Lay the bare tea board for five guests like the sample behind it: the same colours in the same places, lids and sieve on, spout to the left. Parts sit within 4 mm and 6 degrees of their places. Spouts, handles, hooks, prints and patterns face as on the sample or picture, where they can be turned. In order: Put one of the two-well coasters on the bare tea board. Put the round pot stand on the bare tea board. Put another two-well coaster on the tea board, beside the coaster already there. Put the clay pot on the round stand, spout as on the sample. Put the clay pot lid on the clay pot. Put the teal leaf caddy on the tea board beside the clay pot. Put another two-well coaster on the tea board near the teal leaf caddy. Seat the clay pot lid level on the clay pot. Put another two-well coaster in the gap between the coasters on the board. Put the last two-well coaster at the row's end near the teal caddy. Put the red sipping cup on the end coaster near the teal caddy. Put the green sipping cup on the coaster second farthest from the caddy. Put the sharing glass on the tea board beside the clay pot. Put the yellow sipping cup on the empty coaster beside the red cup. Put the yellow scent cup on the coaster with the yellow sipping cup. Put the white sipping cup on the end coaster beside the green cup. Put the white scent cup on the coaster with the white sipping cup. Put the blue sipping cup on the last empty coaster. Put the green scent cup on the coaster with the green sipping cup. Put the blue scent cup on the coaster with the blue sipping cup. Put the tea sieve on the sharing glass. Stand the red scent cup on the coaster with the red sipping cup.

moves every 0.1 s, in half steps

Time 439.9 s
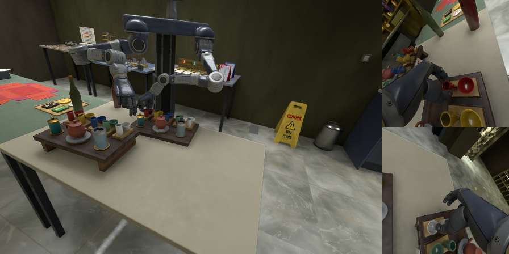C529 R436584432500600500554500416061t515509624i524585625m506585625r491540566l479539560e356539497 L437616503500600499599500511021t516472624i524437625m506437625r490458556l478458551e541560498

Lt500501500i500499500m500499500
L503494501t500502500i499498500m500498500
L503470501t500503500i500497500m500497500
L501444502502500499500t500504500i500496500m500496500
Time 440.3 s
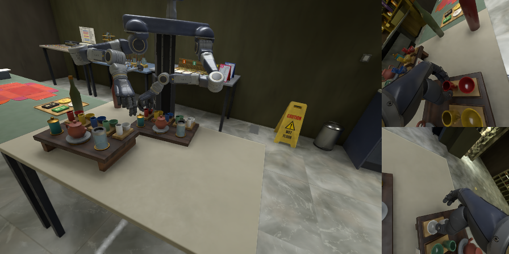C529 R436584432500600500554500416061t515509624i524585625m506585625r491540566l479539560e356539497 L437613503500600499599500511026t515475624i524434625m506435625r490458556l478458551e541559497

L500420504t500510500i500488500m500487500r500502503l500501503e495460476
L498408505502500499500t500516500i500483500m500482500r500502506e492452473
L498416505t500512500i500486500r500502506l501503504e491458478
L499434503r500500503l501501504e493468483
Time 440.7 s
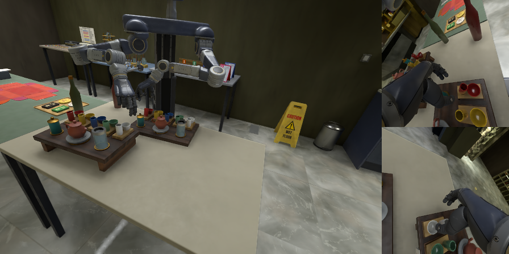C529 R436584432500600500554500416061t515509624i524585625m506585625r491540566l479539560e356539497 L437595503500600500599500511057t515489624i524418625m506418625r490460561l478460555e539550492

L501462504r500500502l501501504e496480491
L501488504r500500502
Lr500500502l500500502
Lr500500502
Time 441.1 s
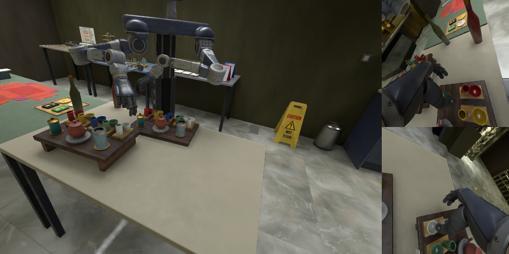C529 R436584432500600500554500416061t515509624i524585625m506585625r491540566l479539560e356539497 L437590504500600500599500511061t515491624i524416625m506416625r490460564l479461559e539547491

Lr500500502l500500501
hold
L501500502
hold
L501500502
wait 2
L501508508t500495500i500504500m500504500
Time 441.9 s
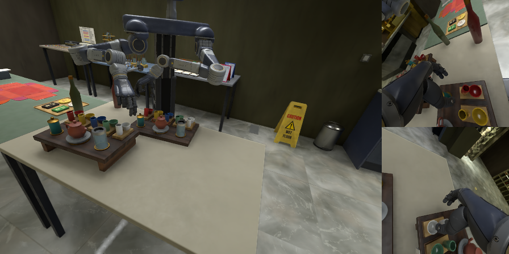C529 R436584432500600500554500416061t515509624i524585625m506585625r491540566l479539560e356539497 L437590503500600500599500511061t515491624i524416625m506416625r490460566l479461560e539547491

L501518514497500499500t500494500i500505500m500505500
L501528523484502498500t500499500i500501500m500501500
L501532530469504497500t500495500i500502500m500502500r500500499
L502532532461504498500t500498500i500502500m500502500r499500500
